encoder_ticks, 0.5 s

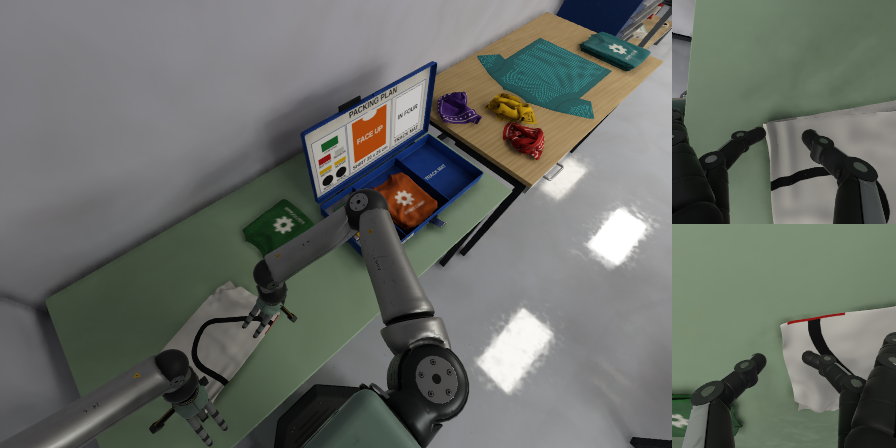R joints 93 33 -120 110 -57 -17 62, 494 -143 51, 18 5 -98, -22 98 1, 39, tips 0 -29 145, 23 102 129, 0 28 147, -23 102 130. L joints 94 24 -123 115 -73 -8 6, 403 186 51, -3 24 -97, 99 12 0, 40, tips 0 29 145, 23 -102 129, 0 -28 146, -23 -103 129. Torso joints 777. Base. Camera 153 -86 1053, 38 -36 -85, -66 -75 3
3105,2419,683,3303,1403,1857,2750,39,0,-29,145,23,102,129,0,28,147,-23,102,130,3120,2322,646,3356,1213,1955,2116,40,0,29,145,23,-102,129,0,-28,146,-23,-103,129,777,0,0,2048

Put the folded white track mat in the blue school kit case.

3105,2409,688,3304,1397,1858,2757,47,0,-34,145,23,102,130,0,33,147,-23,103,129,3127,2308,645,3333,1217,1952,2046,48,0,34,145,23,-103,129,0,-33,146,-23,-103,128,778,0,0,2048
